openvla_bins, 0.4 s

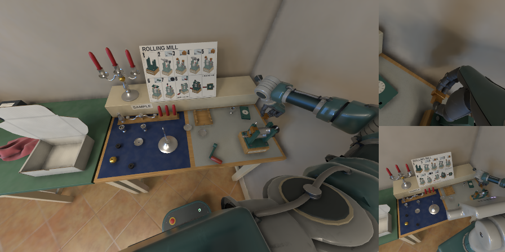R 411 -61 674, 0 57 82, 99 -9 6, 22, tips 15 28 124, 24 65 125, 7 65 125, -9 40 58, -21 40 53. Camera 664, 0 -58 -82

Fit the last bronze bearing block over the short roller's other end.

126 138 62 127 129 129 18 128 128 128 128 128 128 128 128 128 127 129 128 128 128 128
